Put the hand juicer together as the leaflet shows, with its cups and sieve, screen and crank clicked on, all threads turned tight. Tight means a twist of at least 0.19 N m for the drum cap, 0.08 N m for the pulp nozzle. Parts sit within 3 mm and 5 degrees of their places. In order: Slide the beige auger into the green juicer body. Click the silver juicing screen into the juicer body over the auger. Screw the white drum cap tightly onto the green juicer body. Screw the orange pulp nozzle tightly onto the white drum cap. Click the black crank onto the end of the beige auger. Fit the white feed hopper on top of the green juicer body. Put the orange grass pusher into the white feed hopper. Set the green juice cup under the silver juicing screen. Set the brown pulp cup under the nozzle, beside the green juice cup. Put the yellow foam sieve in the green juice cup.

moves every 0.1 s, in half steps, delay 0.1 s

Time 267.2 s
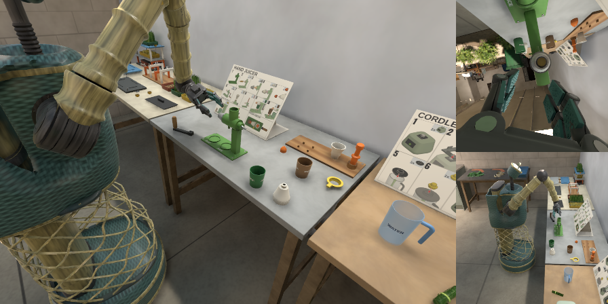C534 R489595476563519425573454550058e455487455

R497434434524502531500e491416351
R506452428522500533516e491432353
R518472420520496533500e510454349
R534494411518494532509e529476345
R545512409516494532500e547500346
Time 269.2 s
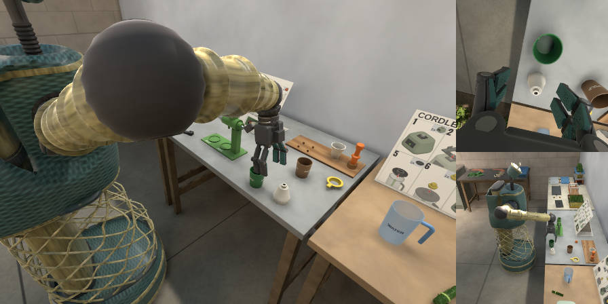C534 R541615395511598484576502565084e480519305

R553530470523498517500e504576460
R537536481514500509500e506552479
R518526491507500504500
R504508501
hold
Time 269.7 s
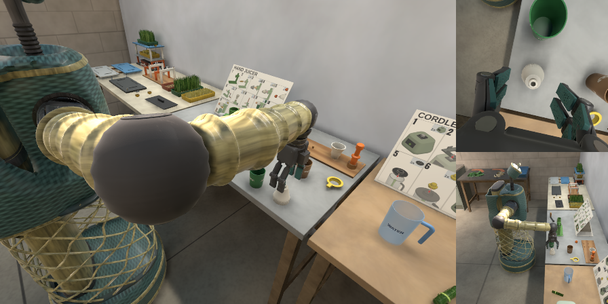C534 R552623388500600500575500566084e481537296

hold
hold
hold
R500518498
R500536498
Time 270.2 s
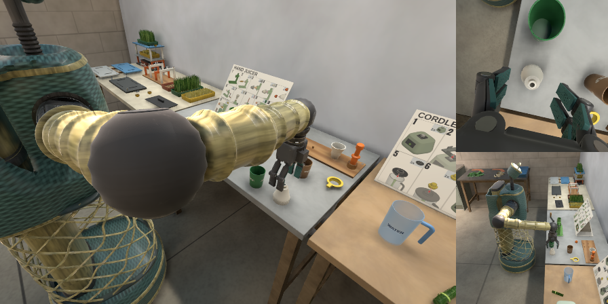C534 R551623389501600500575500566084e481536296

R500548502
R497550505500498500500e511514504
R497550504e512520502
R500546502
R500542500
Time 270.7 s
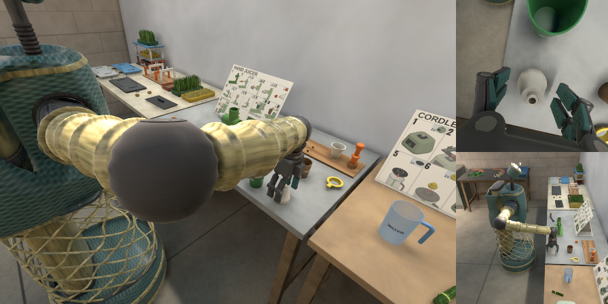C534 R551636389500600499574500567084e484540297

R498534500
R498518502
hold
hold
R500498500500500500463
hold
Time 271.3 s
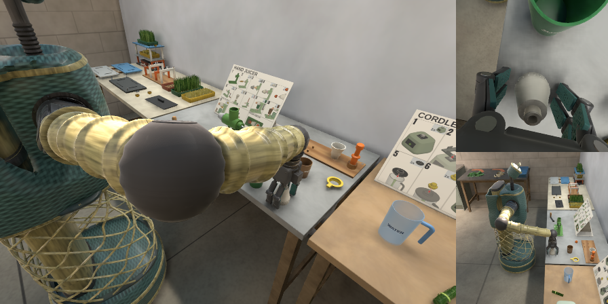C534 R551643389500600500574500567084e486541299

hold
hold
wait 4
R498498502
hold
hold
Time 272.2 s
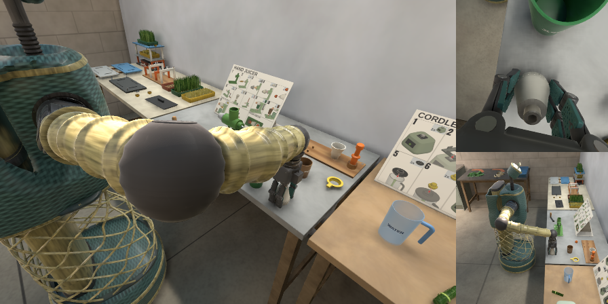C534 R551643389500600500574500567055e486541299

hold
R499474506500494498500
R500448510498486498500e492484498
R502426519495474495500e495474505
R505414527493462493500e495462513
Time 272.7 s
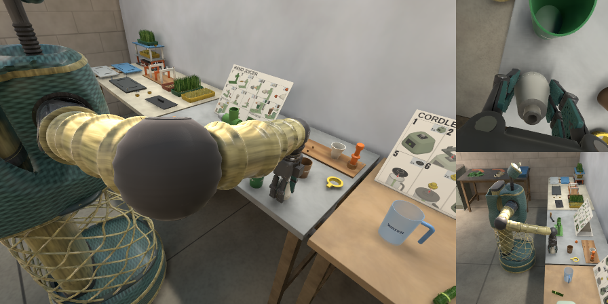C534 R551635390501600499569500572055e485539298

R506406532491452492500e496452522
R505404534489446492500e497448526
R507400538487444491500e498446530
R504400542486442491500e497442534
R496402548482438490500e498438540
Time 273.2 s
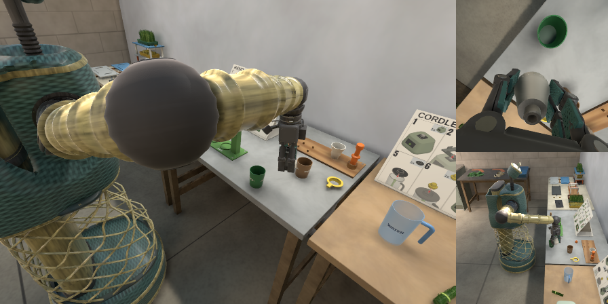C534 R553609399511599493528504596055e484527304

R489406555477436491500e497434546
R475416562473438491500
R461428570471440490500
R450438576469442492500e493424574
R441450578467446493500e496428581
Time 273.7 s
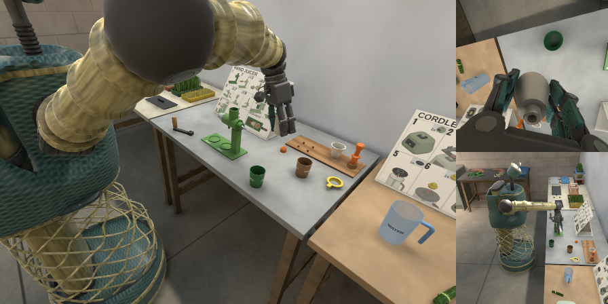C534 R547587416528594481471527592055e482507318

R435462579464452495500e494428591
R431472580464456495500e490430600
R427478579464460495500e486432607
R425482579464464497500e485438613
R423488576462468498500e486444622
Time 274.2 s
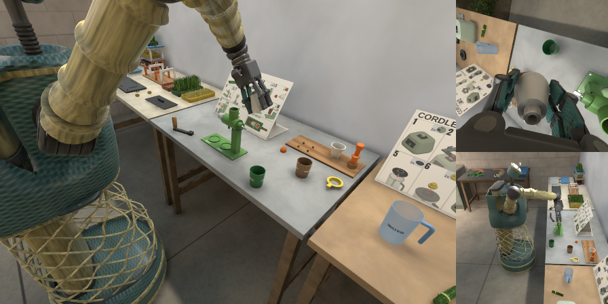C534 R527577439546581464438558553055e478484351

R421494576462470498500e481450627
R421496576462472498500e475456632
R421498576461472500500e472462637
R423504576459474502500e471472645
R425508577455476501500e466482650
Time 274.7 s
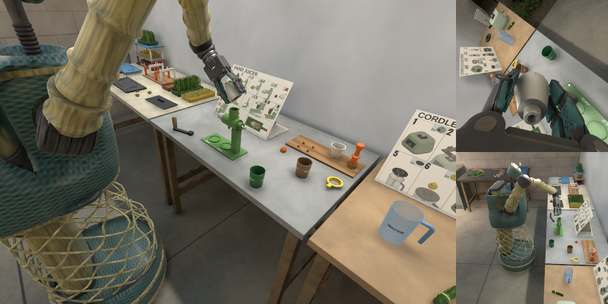C534 R507576457557566452430570515055e473474380

R428512575453480501500e462494656
R430516572453482501500e462506656
R441526568453484501500e465520652
R454538558453488499500e468534647
R470550547454494497500e475550642
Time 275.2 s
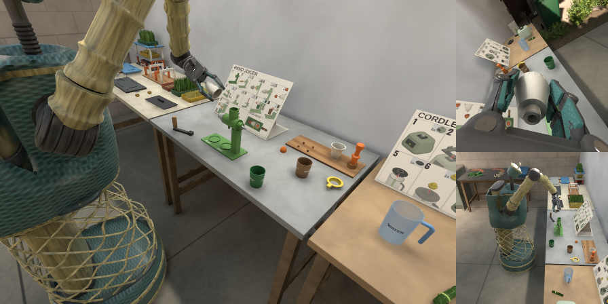C534 R489581477567541438431567471055e463474422

R485562536456498495500e483562633
R504576521459502492500e493576625
R518584510461504490500e503588615
R529582496465506491500e512586592
R534568484471504492500e515574566
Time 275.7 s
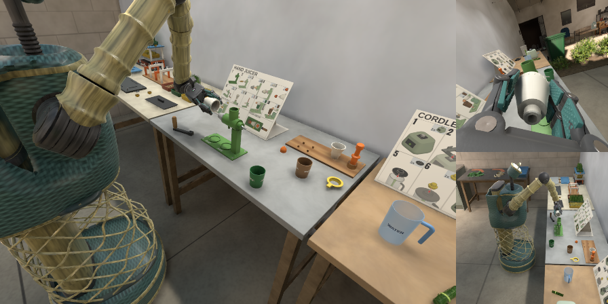C534 R489600484567509427435554447055e459492458

R534538474485502495500e515540527
R531514469496500499500e499502504
R519500477e491488496
hold
hold
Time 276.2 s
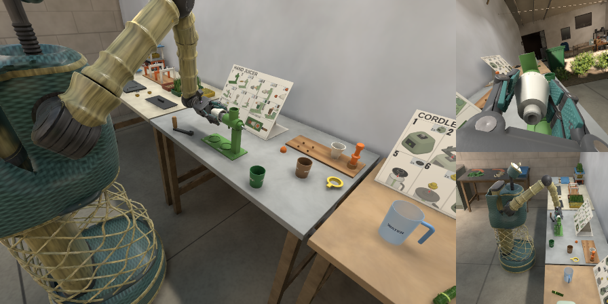C534 R496608478566500425436550442055e460501466

hold
hold
hold
R508502491
R513504484
R516502483502502500500
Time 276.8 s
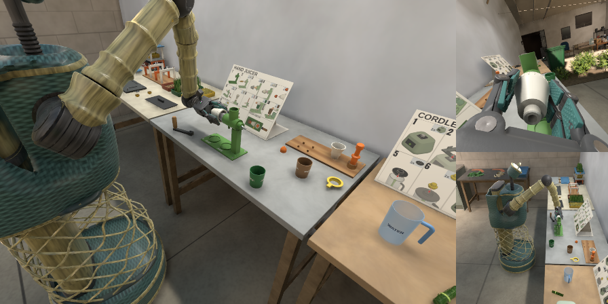C534 R497608477566500425435550443055e460501466

R513500486
R511500488
R509500487
R506500491510500490500
R506498493524500474500e496496499
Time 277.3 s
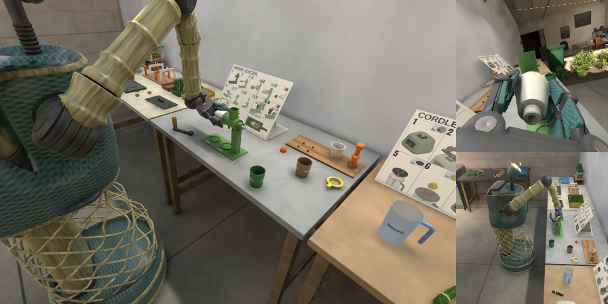C534 R500608474566500425435551443055e462500464

R506498493542502451500e484494507
R505500495561502433500e471492514
R505500495569502422500
R505500495571504422500e461490521
R505500495568504424500e466492518
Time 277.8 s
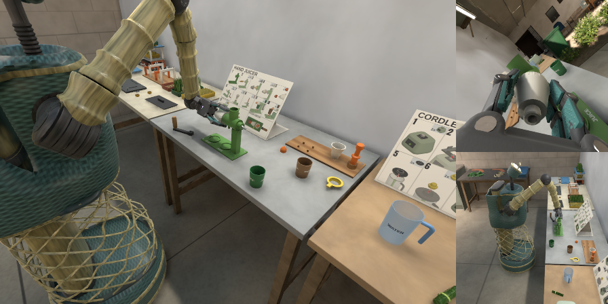C534 R500608474567500425471592475055e455499467

R505500495565502430500e501498496
R505500495563502431500e513498488
R505500495563502431500e494496501
R505500495563502431500e500496498
R505500495562502433500e512498490
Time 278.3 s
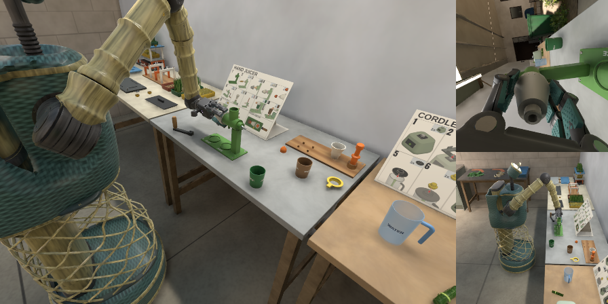C534 R500608474566500425542582538055e452498470

R505500495562502433500e496496499
R505500495563502431500e510500492
R503500495563502431500e515500489
R503500495561502433500e491498502
R503500496561504431500e500500500
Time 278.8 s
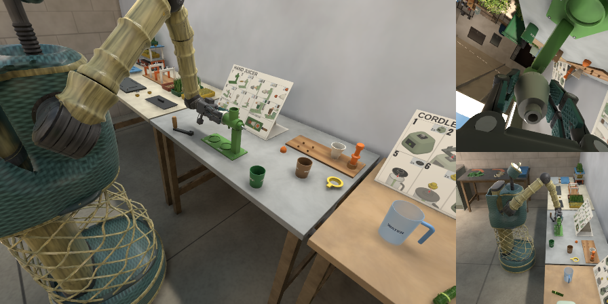C534 R500608473567501425574511566055e451498469

R503500496563504431500e514502493
R505500497563504431500e498498502
R503500496562504433500e511502494
R503500496562504433500e516502489
R503500496562504433500e493498503
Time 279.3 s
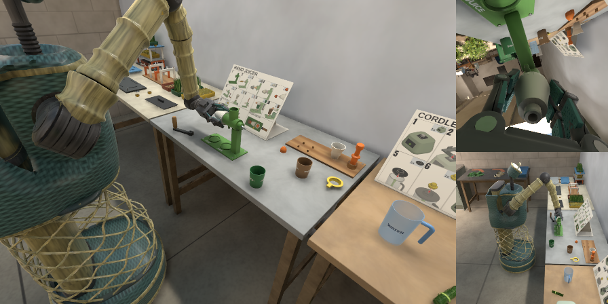C534 R501608473567500426558438553055e452498469

R503500496562504433500e500498498
R502500498564504433500e515500489
R502500498564504433500e498496498
R502500498564504433500e494496499
R502500498564502435500e513496488
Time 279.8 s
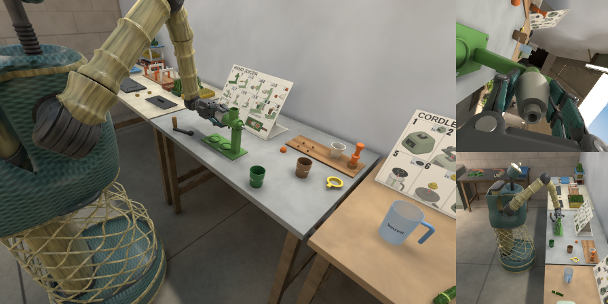C534 R501608473567499426502400503055e451498470

R502500498564502435500e504494493
R502500498562502435500e508496491
R502500498562500433500e515498487
R502500498562500433500e496494497
R502500498562500433500e487494504
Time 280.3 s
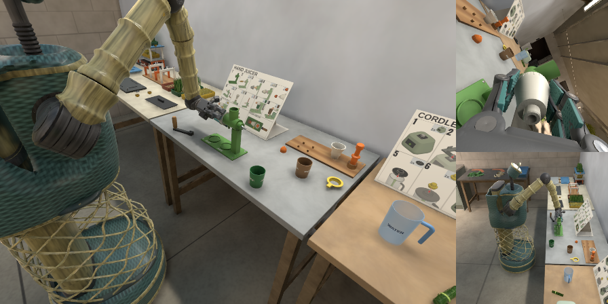C534 R501608473566500425440439448055e452498470

R502500498555500442500e503498495
R503500496539500457500e515500489
R502500498526500475500
R498500502513500488500
R497500505
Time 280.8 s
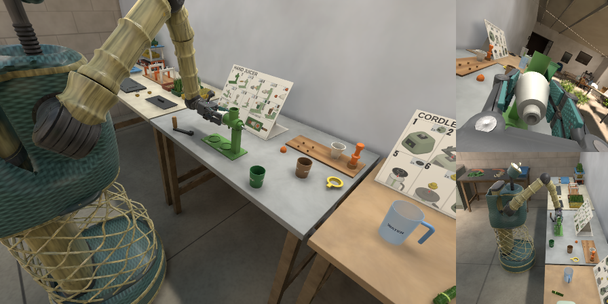C534 R501608473566500425425490434055e452498469

hold
hold
R500500500500500500500
hold
hold
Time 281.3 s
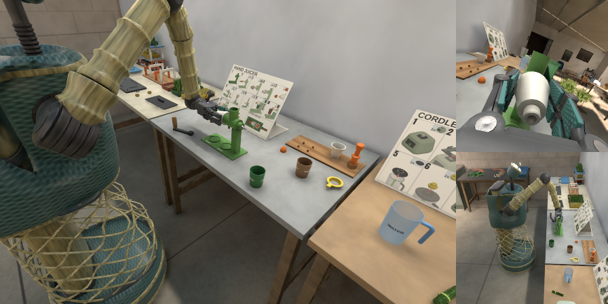C534 R501608473566500425425492434055e452498469

hold
R500500500
hold
hold
hold
R500500500500500500515
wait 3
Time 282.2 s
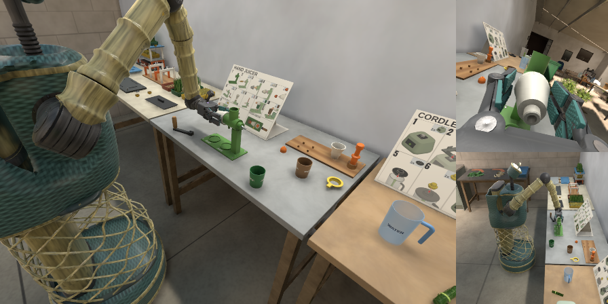C534 R501608473566500425425492434070e451498469

R500500500498500502500
R500500500489500512500
R500498500476500528500e516502489
R500498500458498549500e530504482
R500500500441498568500e537506479
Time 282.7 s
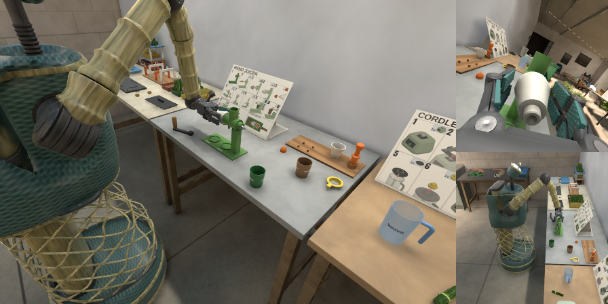C534 R501608473566500425427479435070e453498468

R498500500434498574500e539508479
R500500500432498576500e539510479
R500500498432498576500e537512479
R500500500432500576500e535512478
R500500500432500576500e535512480
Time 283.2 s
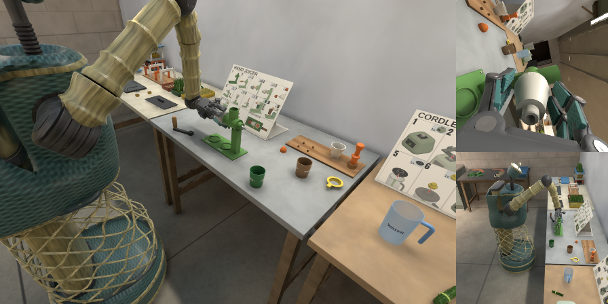C534 R501608473567501425469410471070e463500462

R500498500434498576500e530510482
R500500500434498574500e530510482
R500500498436498573500
R500500500436498573500e486494509
R500498500434498572500
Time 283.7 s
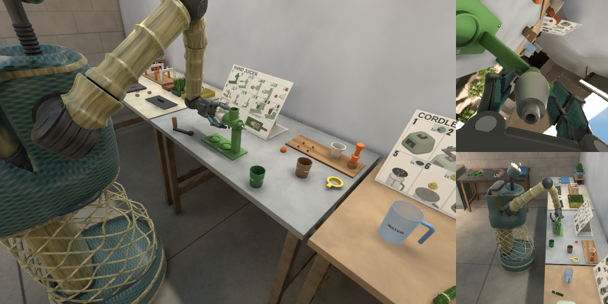C534 R501608473566501425537413531070e472503457

R498498502434498572500e511506494
R500502500436498573500e502502498
R502502498438498573500e486494507
R496496501436498573500
R498498502434498574500e516508491
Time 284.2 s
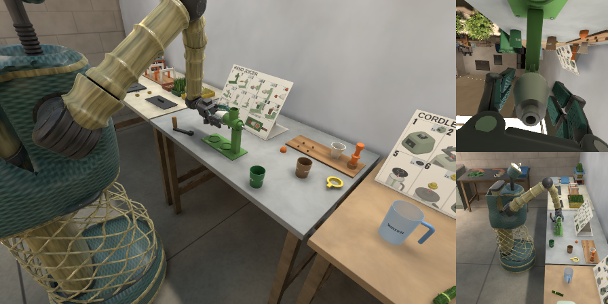C534 R501608473566501425574486565070e469502459

R502502498434498574500e495500503
R502502498436498573500
R495496503439498569500
R498500500439498569500e521508488
R502502498439498571500e497500504
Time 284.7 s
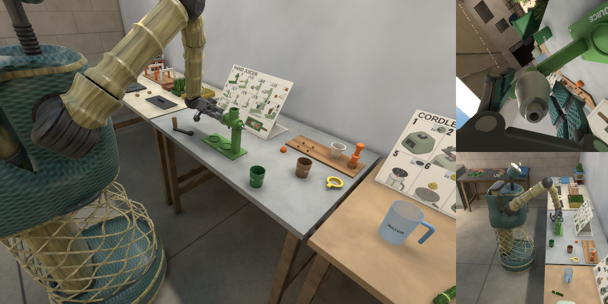C534 R500608473566501425553570548070e470502459

R500500500439498571500
R495496503437498569500
R500500498439498569500
R504502499439498569500e489496506
R500498500437498571500
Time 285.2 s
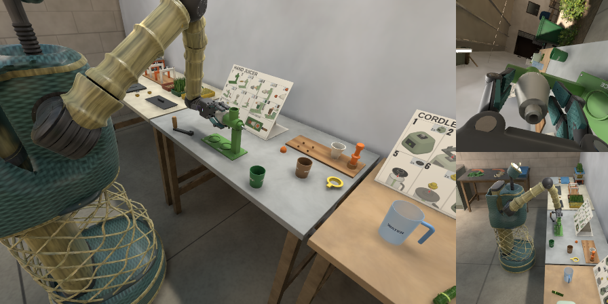C534 R501608473566501425492600494070e471503458

R495496503434498574500
R500502500444500566500
R502502498460500545500e485494511
R500498500476498526500e470488518
hold
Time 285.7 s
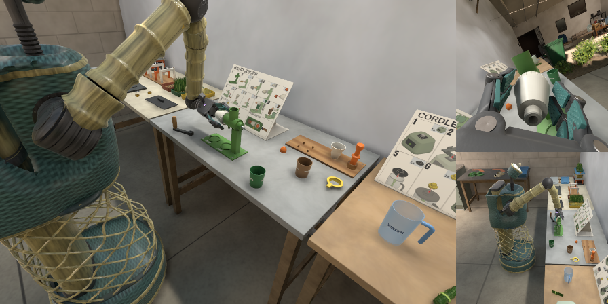C534 R501609473566501425441563449070e470503459

hold
hold
R498500500500500500477
hold
hold
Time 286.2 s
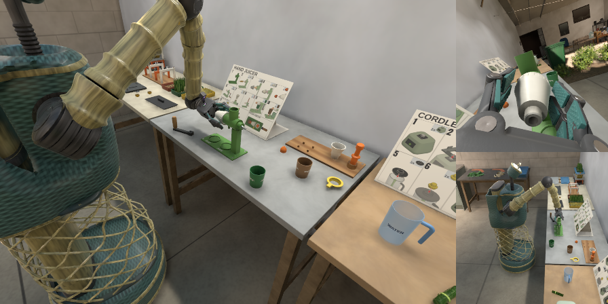C534 R501608473566501425439558446064e467502460

hold
R502500500506500493500e484494509
R502500498516502483500e458486526
R502500498532502464500e445484532
R502500498553502441500
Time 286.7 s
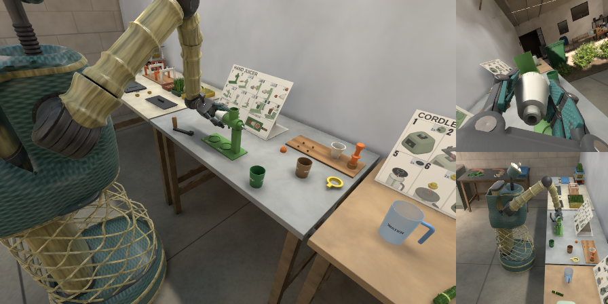C534 R501608473566501425444567451055e460499465

R502500498563502429500e459490522
R502500498564502427500e486496509
R502500498563504429500e491498504
R502500498563504431500
R502500498561502433500e478494510
